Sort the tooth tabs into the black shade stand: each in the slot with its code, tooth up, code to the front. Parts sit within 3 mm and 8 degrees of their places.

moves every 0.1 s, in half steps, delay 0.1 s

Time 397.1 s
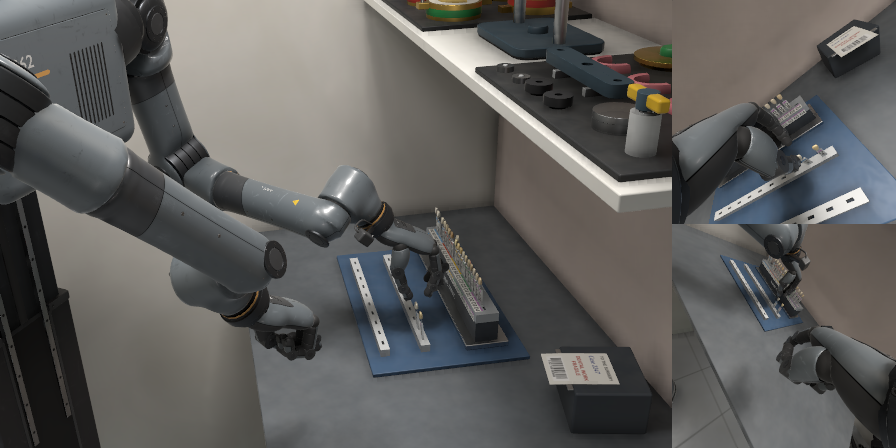C526 R475662471500600500579500562000t536577595i530610621m506541565r487537559e423548408 L528677545504600501402504480024t524471624i525436625m506424625r485424621e423631585

L500524500
L500536502
L500542500
L498540500
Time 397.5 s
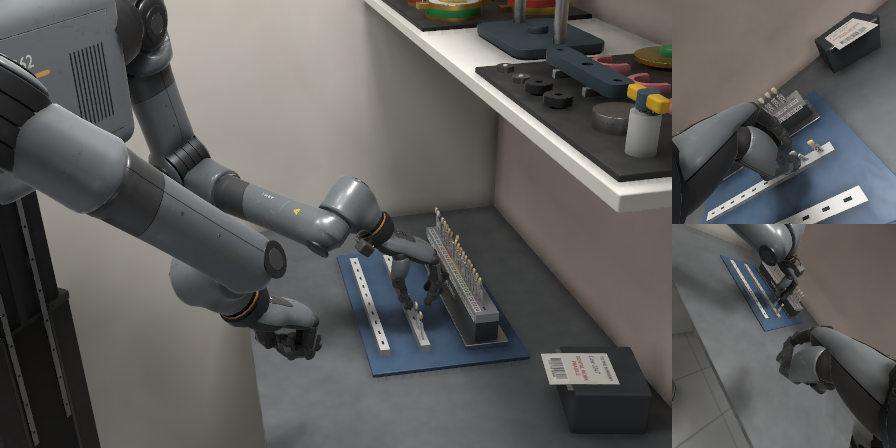C526 R475662471500600500579500562000t536577595i530610621m506541565r487537559e423548408 L528683545504600501402504480024t524471624i525436625m506424625r485424621e424631585

L498530500
L500516500
hold
hold
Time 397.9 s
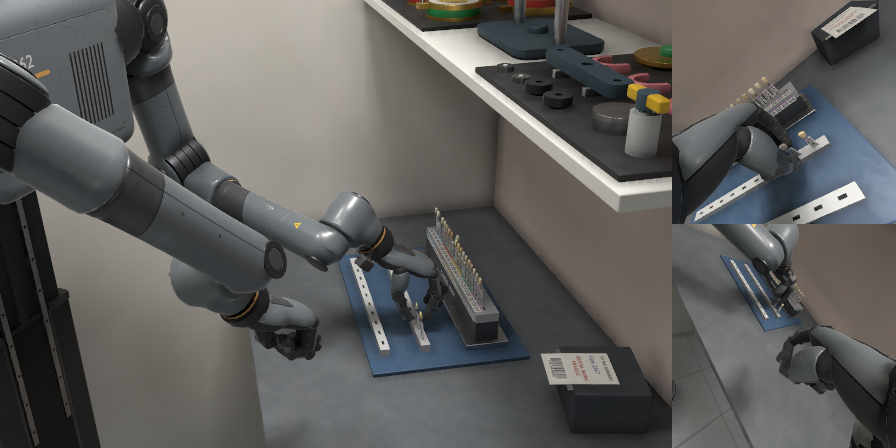C526 R475662471500600500579500562000t536577595i530610621m506541565r487537559e423548408 L527688545504600501402504480024t524471624i525436625m506424625r485424621e424631584

hold
Lt500486498i499508499
hold
Li499509499
Li499508498
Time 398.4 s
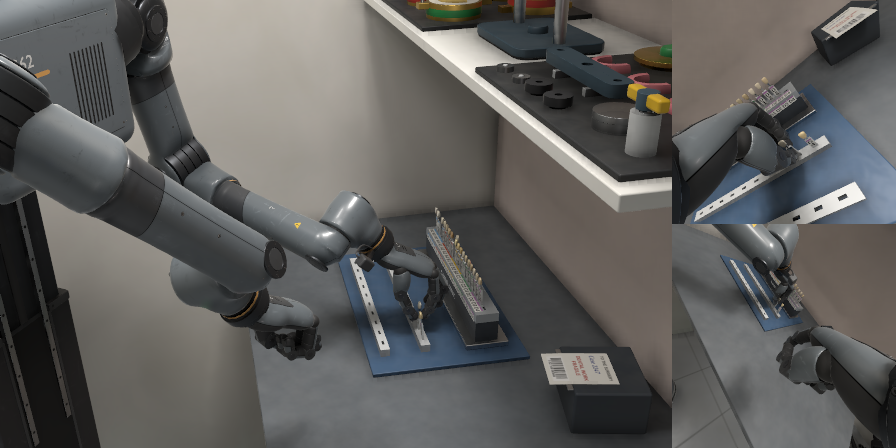C526 R475662471500600500579500562000t536577595i530610621m506541565r487537559e423548408 L528688545504600501402504480011t523461623i525442624m506424625r485424621e424631584

Lt501495499i499511497
Lt501493497i499512495
Lt502489496i499513494
Li499513494
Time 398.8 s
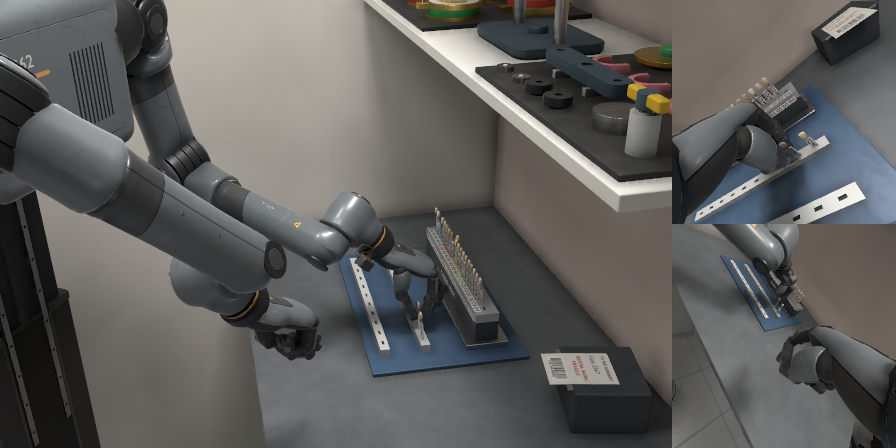C526 R475662471500600500579500562000t536577595i530610621m506541565r487537559e423548408 L527688545504600501402504480009t523460623i524446624m506424625r485424621e424631584

Lt502486495i499513494
Lt502485494
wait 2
L500482500
L498460500
